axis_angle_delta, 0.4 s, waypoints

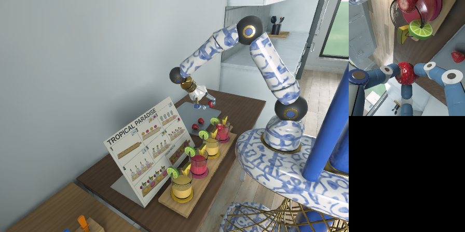R 415 -36 215, -38 -59 -71, 93 -24 -29, 26, tips 0 -21 146, 18 10 146, -19 10 146. Base. Camera 51 805 691, 49 -70 -52, -83 -56 -4

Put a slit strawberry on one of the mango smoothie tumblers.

position: -3.1 6.4 0.0; rotation: 0.11 0.54 0.83 42.1; gripper: 1.2; thumb: 0.0 0.4 -0.2; index: -0.7 -0.3 -0.3; middle: 0.7 -0.3 -0.3
base: 0.0 0.0 0.0
